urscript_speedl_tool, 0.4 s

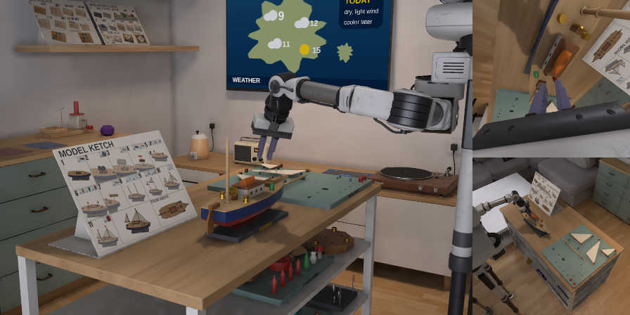R 83 302 1590, -21 92 34, -97 -16 -16, 18. Base. Camera 521, 0 19 98, 100 0 0

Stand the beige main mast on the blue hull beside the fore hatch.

speedl(in_tool([-0.167, -0.089, 0.083, -0.01, 0.57, 0.41]), a=5)
rq_move(214)
set_base([0.000, 0.000, 0.000])
